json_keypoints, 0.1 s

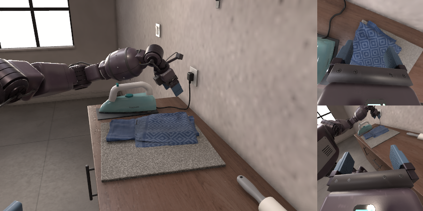R 537 -61 1164, -25 97 -7, 97 24 -8, 94. L 409 774 1039, 31 42 -85, 80 -60 0, 81. Camera 832 -159 1395, -43 81 -39, 88 47 1
{"right": {"points": [567.0, -177.3, 1172.1, 482.1, -75.1, 1168.8, 592.3, -47.5, 1159.6]}, "left": {"points": [371.5, 723.8, 1141.8, 449.1, 744.0, 1039.3, 368.5, 804.3, 1039.6]}}

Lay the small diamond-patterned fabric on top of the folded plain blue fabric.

{"left": {"points": [365.6, 684.2, 1171.3, 445.9, 698.4, 1067.6, 358.9, 765.3, 1067.5]}}
